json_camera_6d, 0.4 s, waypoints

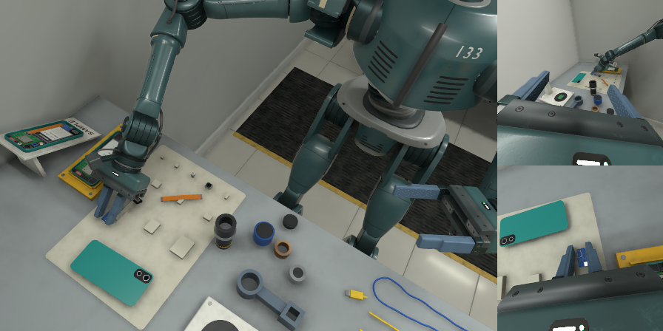R -312 108 819, -43 87 22, -85 -48 23, 21. L 259 77 593, -100 -6 0, 3 -55 84, 110. Base. Camera 773, 11 -58 -81
{"right": {"position": [-0.312, 0.108, 0.819], "rotation": [-0.307, 0.086, -0.948, -0.848, -0.477, 0.231], "gripper": 0.021}, "left": {"position": [0.259, 0.077, 0.593], "rotation": [0.050, -0.836, -0.546, 0.029, -0.546, 0.838], "gripper": 0.110}, "base": [0.000, 0.000, 0.000]}

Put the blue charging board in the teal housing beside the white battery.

{"right": {"position": [-0.311, 0.104, 0.813], "rotation": [-0.307, 0.087, -0.948, -0.848, -0.478, 0.230], "gripper": 0.013}, "left": {"position": [0.259, 0.077, 0.593], "rotation": [0.049, -0.836, -0.546, 0.029, -0.546, 0.838], "gripper": 0.110}, "base": [0.000, 0.000, 0.000]}
